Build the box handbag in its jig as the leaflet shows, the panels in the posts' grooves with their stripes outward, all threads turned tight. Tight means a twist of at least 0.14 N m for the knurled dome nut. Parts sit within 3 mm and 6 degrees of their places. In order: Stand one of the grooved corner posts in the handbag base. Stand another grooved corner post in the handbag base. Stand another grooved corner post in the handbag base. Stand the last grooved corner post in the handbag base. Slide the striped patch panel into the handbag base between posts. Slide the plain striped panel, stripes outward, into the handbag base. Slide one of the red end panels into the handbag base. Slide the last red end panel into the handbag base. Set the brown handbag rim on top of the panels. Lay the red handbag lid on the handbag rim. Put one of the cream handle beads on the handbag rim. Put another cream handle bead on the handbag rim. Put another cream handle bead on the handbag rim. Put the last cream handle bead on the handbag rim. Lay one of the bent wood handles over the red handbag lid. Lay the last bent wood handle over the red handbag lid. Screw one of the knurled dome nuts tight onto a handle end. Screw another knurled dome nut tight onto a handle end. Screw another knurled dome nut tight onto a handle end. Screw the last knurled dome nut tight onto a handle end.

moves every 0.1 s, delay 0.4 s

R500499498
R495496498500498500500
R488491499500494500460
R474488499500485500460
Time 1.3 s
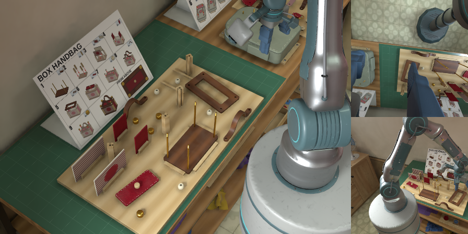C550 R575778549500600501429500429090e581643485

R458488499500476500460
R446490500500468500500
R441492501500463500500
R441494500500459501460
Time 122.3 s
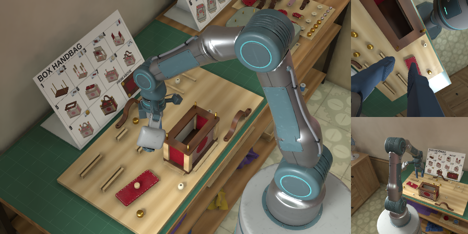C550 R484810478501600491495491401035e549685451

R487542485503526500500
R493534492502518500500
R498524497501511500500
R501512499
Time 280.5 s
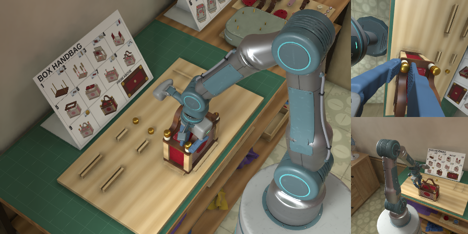C550 R510815484489599513439483578021e569678444

hold
hold
hold
R502499500500509500500
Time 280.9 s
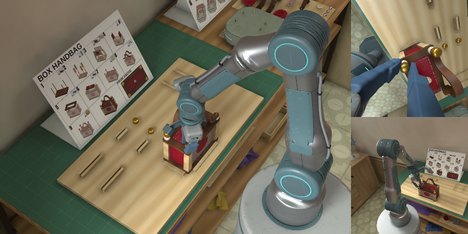C550 R511815484496599517482483597021e567678444

R502499500500516500500
R502499500500514500500
hold
hold
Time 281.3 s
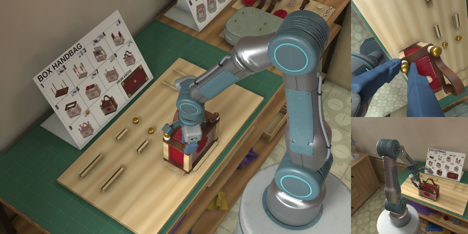C550 R511815485497599517486483598021e567679444

hold
hold
R501499500500500500510
R501499500500500500505
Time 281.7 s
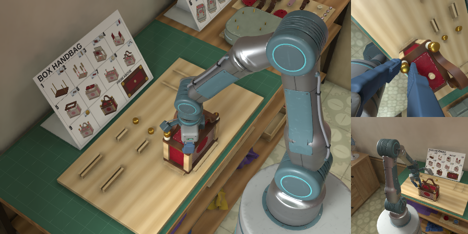C550 R512815485499599517498483599021e566679445

hold
hold
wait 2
R501494500
R501488502
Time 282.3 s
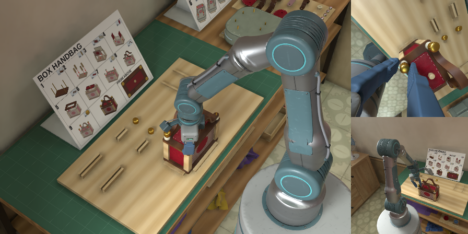C550 R512815485499599517498483599026e566679445

R499483503500497501500
R495481506500493501500
R486477513500484500500
R476473522500476500510
R467474530500468500500
R463479534501462500500
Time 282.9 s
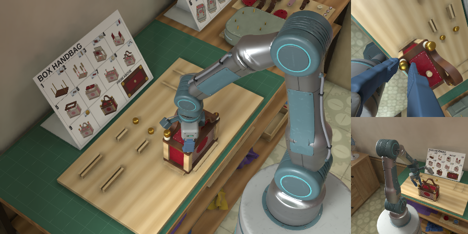C550 R511810486498599517495483598026e570678443

R460485536501458500500
R460491537501455501500
R461499537500454501500
R463507535501454501500
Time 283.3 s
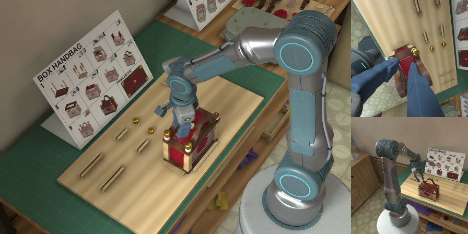C550 R501800495493599515461484591033e567679446

R468517531501456501500
R473525526501458501500
R482536520500459501500
R489544513500459501500
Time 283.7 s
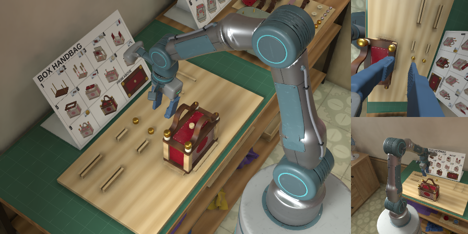C550 R485798510486599508415484551036e556684458

R497551506500460501500
R503553500500461501500
R508550496500467501500
R510542494500474501500
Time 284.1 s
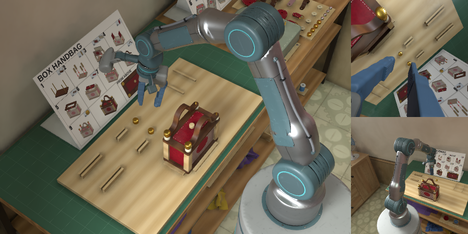C550 R475810521484599499401484495036e544694471

R509529494500483501500
R506518496500489500500
R503509497
R501504499
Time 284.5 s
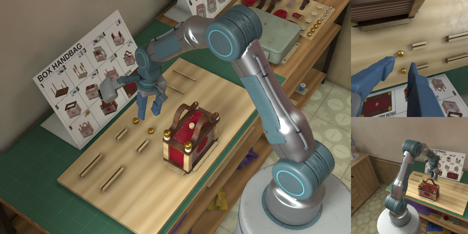C550 R476831521486599491416483448036e536703480

R501501499
hold
hold
hold
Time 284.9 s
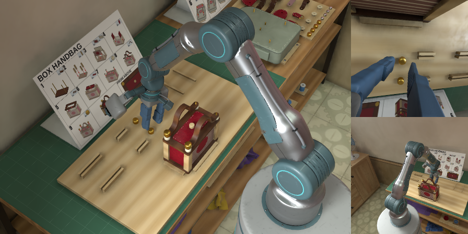C550 R478838520487599489424483437036e534705482

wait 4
R500499499
hold
hold
hold
R501507500500500501492
R502515500
